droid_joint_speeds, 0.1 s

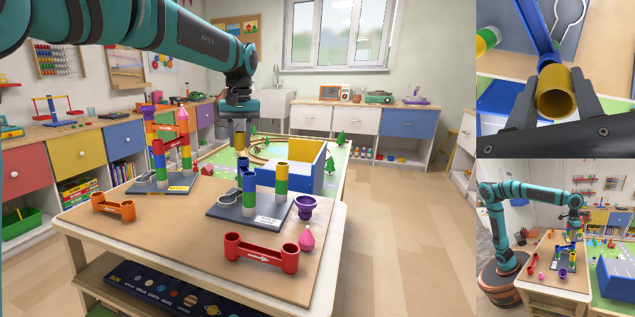R joints -21 8 91 0 81 -27, 700 243 950, 0 0 -100, -75 67 0, 34. Camera 221 -291 1151, 63 71 -33, 75 -67 -2

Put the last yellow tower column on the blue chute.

[0.00, 0.00, 0.00, 0.00, 0.00, 0.00, 0.78]
